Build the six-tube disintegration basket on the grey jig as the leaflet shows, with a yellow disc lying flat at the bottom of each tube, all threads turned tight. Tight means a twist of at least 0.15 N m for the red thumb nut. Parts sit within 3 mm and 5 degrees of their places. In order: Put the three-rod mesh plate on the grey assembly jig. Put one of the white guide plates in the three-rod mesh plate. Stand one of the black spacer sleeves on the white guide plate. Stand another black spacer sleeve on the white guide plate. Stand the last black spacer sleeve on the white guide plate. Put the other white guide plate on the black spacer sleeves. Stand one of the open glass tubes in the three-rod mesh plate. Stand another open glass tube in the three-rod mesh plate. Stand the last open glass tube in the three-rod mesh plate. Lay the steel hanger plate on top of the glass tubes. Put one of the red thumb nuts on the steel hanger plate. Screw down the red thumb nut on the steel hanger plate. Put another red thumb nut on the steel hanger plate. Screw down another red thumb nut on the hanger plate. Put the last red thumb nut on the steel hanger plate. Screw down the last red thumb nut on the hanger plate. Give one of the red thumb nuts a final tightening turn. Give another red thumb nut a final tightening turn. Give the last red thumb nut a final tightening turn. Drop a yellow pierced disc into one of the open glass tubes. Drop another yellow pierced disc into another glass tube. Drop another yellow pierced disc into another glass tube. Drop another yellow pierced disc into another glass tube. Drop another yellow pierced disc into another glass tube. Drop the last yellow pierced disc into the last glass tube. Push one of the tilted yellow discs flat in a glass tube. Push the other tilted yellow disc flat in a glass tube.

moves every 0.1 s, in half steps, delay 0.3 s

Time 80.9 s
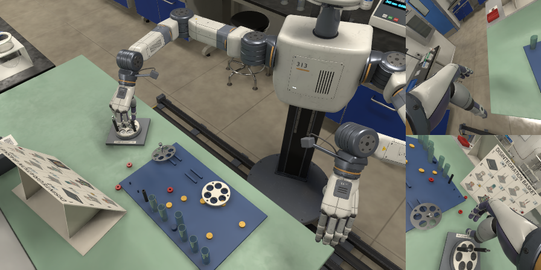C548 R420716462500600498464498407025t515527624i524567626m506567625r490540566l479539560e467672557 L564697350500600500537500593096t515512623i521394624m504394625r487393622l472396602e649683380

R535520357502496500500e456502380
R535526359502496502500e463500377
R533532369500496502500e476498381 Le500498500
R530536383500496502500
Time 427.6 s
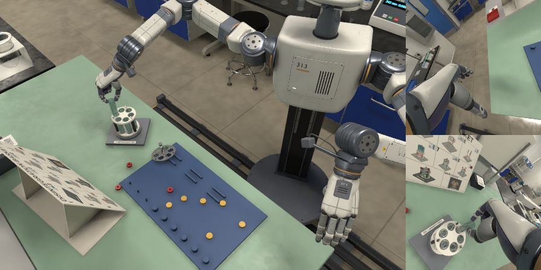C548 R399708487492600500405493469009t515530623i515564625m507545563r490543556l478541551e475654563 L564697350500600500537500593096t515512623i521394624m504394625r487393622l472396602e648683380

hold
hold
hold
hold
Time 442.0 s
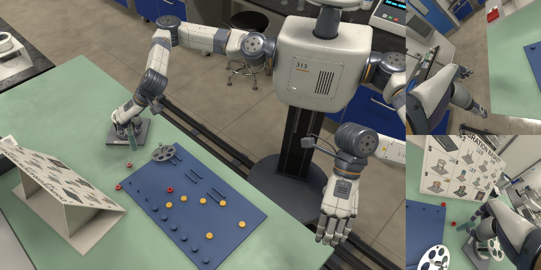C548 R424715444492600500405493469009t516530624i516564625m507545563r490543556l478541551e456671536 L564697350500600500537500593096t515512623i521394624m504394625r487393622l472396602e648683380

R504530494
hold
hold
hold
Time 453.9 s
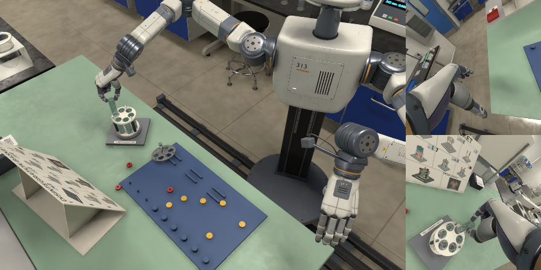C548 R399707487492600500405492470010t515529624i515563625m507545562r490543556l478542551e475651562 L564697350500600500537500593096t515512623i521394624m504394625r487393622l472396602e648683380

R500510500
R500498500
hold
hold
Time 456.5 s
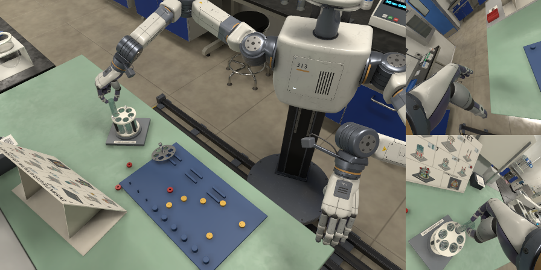C548 R399707487493600500405493470010t515529624i515563625m507545562r490543556l478542551e475651561 L564697350500600500537500593096t515512623i521394624m504394625r487393622l472396602e648683380

R500494500
R500490500
hold
R500496500t502511497
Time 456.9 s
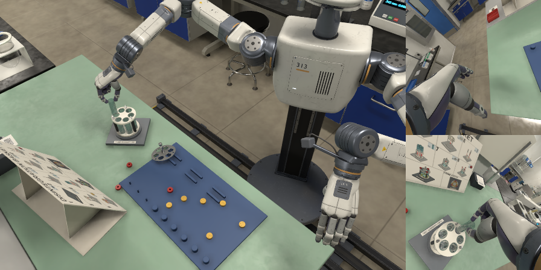C548 R399707487493600500405493470010t515529624i515563625m507545562r490543556l478542551e475651561 L564697350500600500537500593096t515512623i521394624m504394625r487393622l472396602e648683380

hold
hold
hold
hold
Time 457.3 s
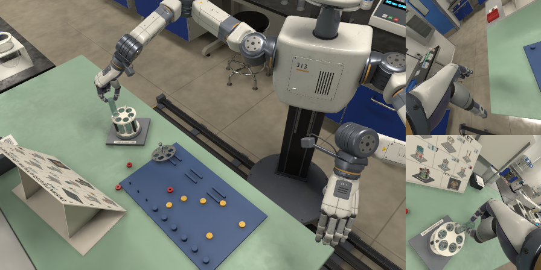C548 R399706487493600500405493470010t515529624i515563625m507545562r490543556l478542551e475651561 L564697350500600500537500593096t515512623i521394624m504394625r487393622l472396602e648683380

R504500504
R504502504
R502506504
R500510500
R500510500
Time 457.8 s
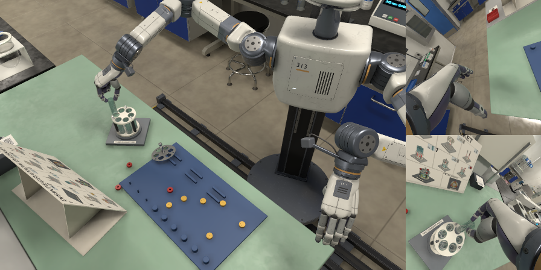C548 R399706487493600500405493470010t515529624i515563625m507545562r490543556l478542551e475651561 L564697350500600500537500593096t515512623i521394624m504394625r487393622l472396602e648683380

R500510500
R500500500
hold
hold
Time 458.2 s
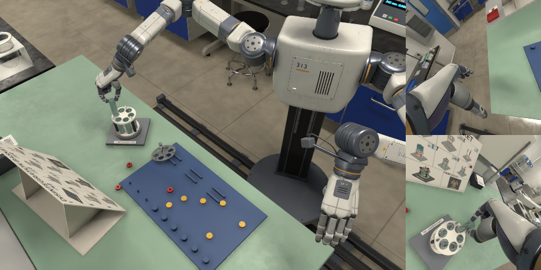C548 R399708487493600500405493470010t515529624i515563625m507545562r490543556l478542551e475651562 L564697350500600500537500593096t515512623i521394624m504394625r487393622l472396602e648683380

hold
hold
hold
hold
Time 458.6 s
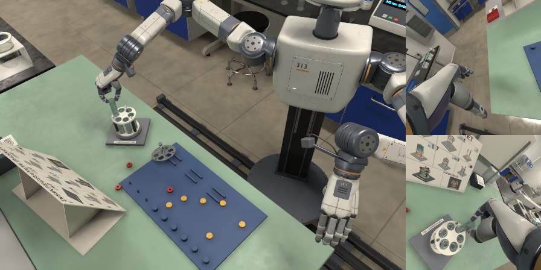C548 R399708487493600500405493470010t515529624i515563625m507545562r490543556l478542551e475651562 L564697350500600500537500593096t515512623i521394624m504394625r487393622l472396602e648683380

R500494500
R500490500
R500490500
hold
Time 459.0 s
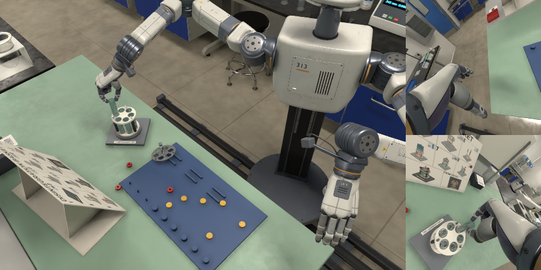C548 R399707487493600500405493470010t515529624i515563625m507545562r490543556l478542551e475651562 L564697350500600500537500593096t515512623i521394624m504394625r487393622l472396602e648683380

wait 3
R500500498500500502500
R500500496
R500504496
R500506498
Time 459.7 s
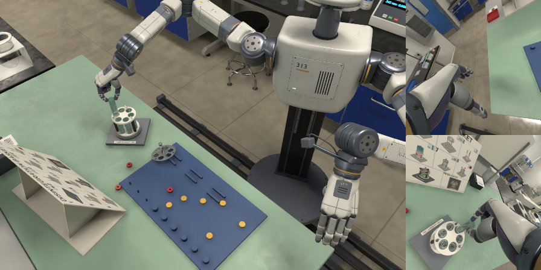C548 R399706487493600500405493470010t515529624i515563625m507545562r490543556l478542551e475650562 L564697350500600500537500593096t515512623i521394624m504394625r487393622l472396602e648683380

R500508500
R500508500
R500508500
R500508500
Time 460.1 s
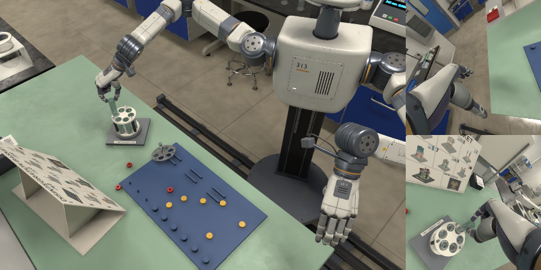C548 R399707487492600500405492470010t515529624i515563625m507545562r490543556l478542551e475651561 L564697350500600500537500593096t515512623i521394624m504394625r487393622l472396602e648683380

R500500500
hold
hold
hold
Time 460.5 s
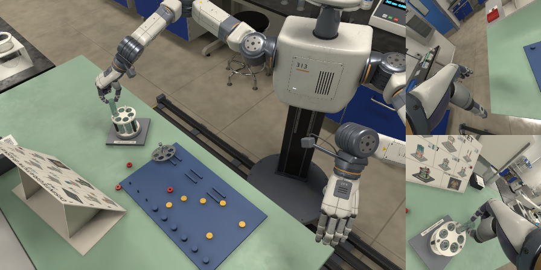C548 R399708487492600500405492470010t515529624i515563625m507545562r490543556l478542551e475651561 L564697350500600500537500593096t515512623i521394624m504394625r487393622l472396602e648683380

hold
hold
R500494500
R500490500
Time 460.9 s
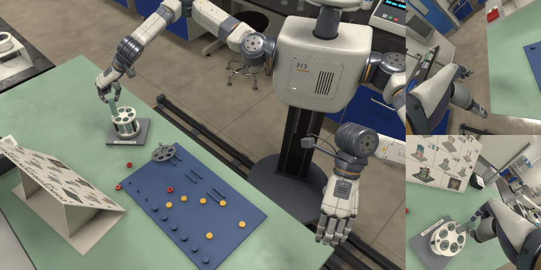C548 R399707487492600500405492470010t515529624i515563625m507545562r490543556l478542551e475651561 L564697350500600500537500593096t515512623i521394624m504394625r487393622l472396602e648683380

Rt500511497
hold
R500498500
hold
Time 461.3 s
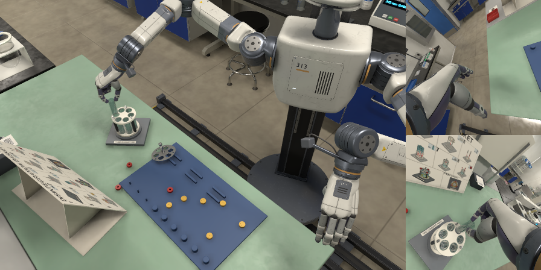C548 R399707487492600500405493470010t515529624i515563625m507545562r490543556l478542551e475650561 L564697350500600500537500593096t515512623i521394624m504394625r487393622l472396602e648683380

hold
R500500502
R498500504
R498502506
R498506504500500498500
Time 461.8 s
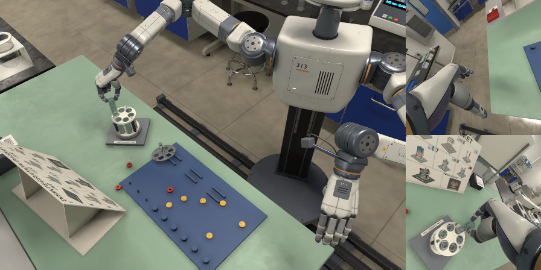C548 R399706487492600500405492470010t515529624i515563625m507545562r490543556l478542551e475650561 L564697350500600500537500593096t515512623i521394624m504394625r487393622l472396602e648683380

R500510502
R500512498
R500510498
R500500500
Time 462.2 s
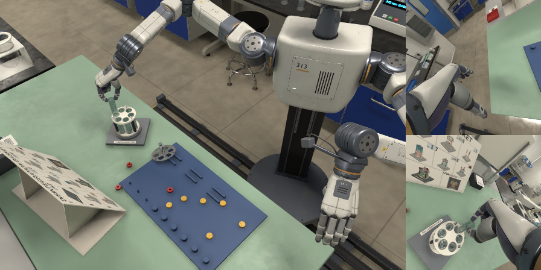C548 R399707488493600500405493470010t515529624i515563625m507545562r490543556l478542551e475650562 L564697350500600500537500593096t515512623i521394624m504394625r487393622l472396602e648683380

hold
hold
hold
hold
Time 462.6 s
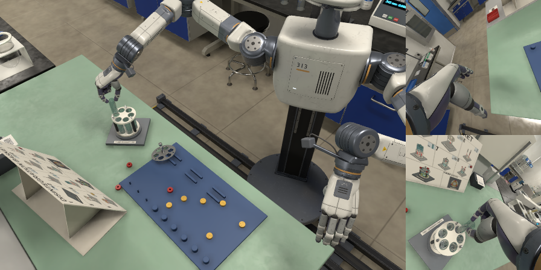C548 R399707487493600500405493470010t515529624i515563625m507545562r490543556l478542551e475650561 L564697350500600500537500593096t515512623i521394624m504394625r487393622l472396602e648683380

hold
R500494500
R500490500
hold
hold
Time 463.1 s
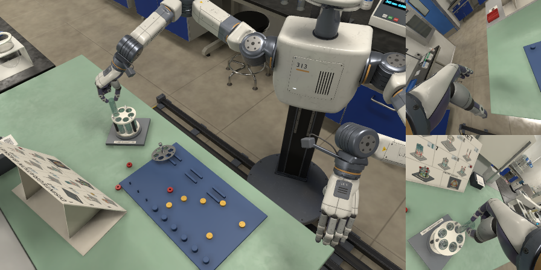C548 R399707487493600500405493470010t515529624i515563625m507545562r490543556l478542551e475650562 L564697350500600500537500593096t515512623i521394624m504394625r487393622l472396602e648683380

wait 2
R502500498
R504500496498500502500
R504504496
R502508498
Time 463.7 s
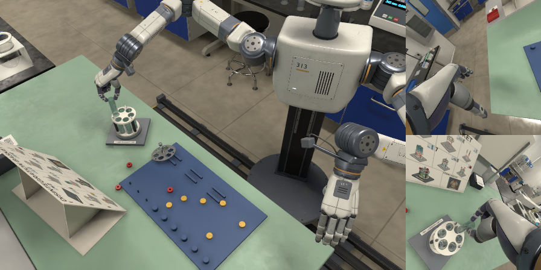C548 R399706487493600500405493470010t515529624i515563625m507545562r490543556l478542551e475650562 L564697350500600500537500593096t515512623i521394624m504394625r487393622l472396602e648683380

R500510498
R500510500
R500510500
R500510500
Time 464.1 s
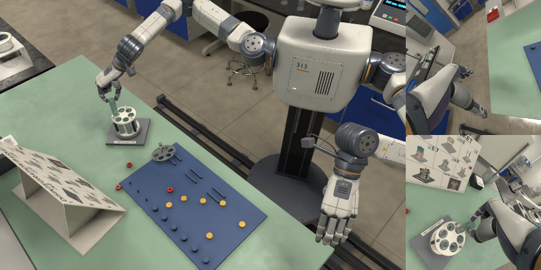C548 R400707487492600499405492470010t515529624i515563625m507545562r490543556l478542551e475650562 L564697350500600500537500593096t515512623i521394624m504394625r487393622l472396602e648683380

R500506500
hold
hold
R500518500
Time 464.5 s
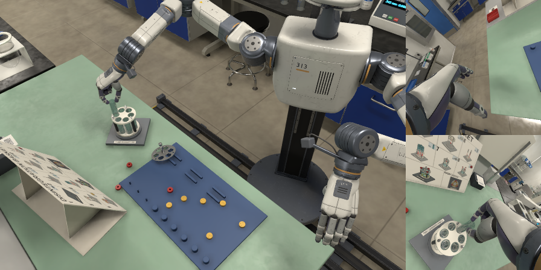C548 R400709487492600499405492470010t515529624i515563625m507545562r490543556l478542551e475650562 L564697350500600500537500593096t515512623i521394624m504394625r487393622l472396602e648683380

R500538500500500498500
R500556500
R498560502500500498500
R498554502500500498500
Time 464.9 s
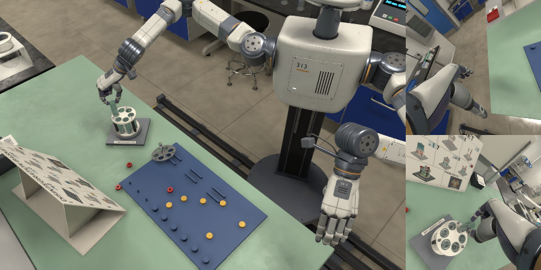C548 R400711487492600499405492470010t515529624i515563625m507545562r490543556l478542551e475651562 L564697350500600500537500593096t515512623i521394624m504394625r487393622l472396602e648683380

R498542500
R500524500
R500510500
hold
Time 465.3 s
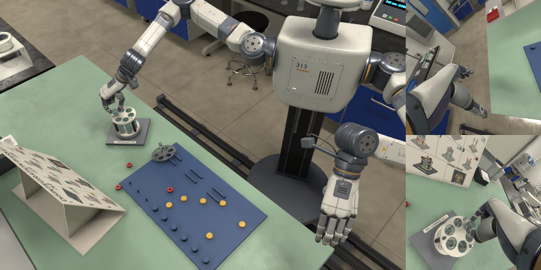C548 R399722487494600499405494470010t515529624i515563625m507545562r490543556l478542551e473652560 L564697350500600500537500593096t515512623i521394624m504394625r487393622l472396602e648683380

hold
Rt501505499i501494498
Rt499500500i500499500
Rt500498500i500502500
Rt500496500i500504500
